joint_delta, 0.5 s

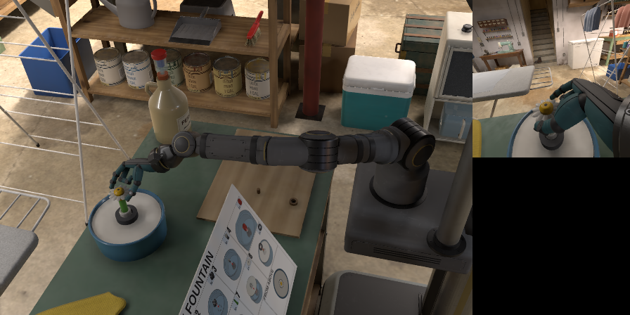R joints -45 71 -66 53 99 31 18, 735 262 163, 35 69 -63, 90 -44 0, 34, tips 13 9 105, 13 73 106, 6 37 58. Torso joints 521. Base. Camera 151 1020 1063, 25 -70 -67, -96 -28 -6

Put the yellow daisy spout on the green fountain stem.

R499504517510525484467485t500504500i500497500m500500501
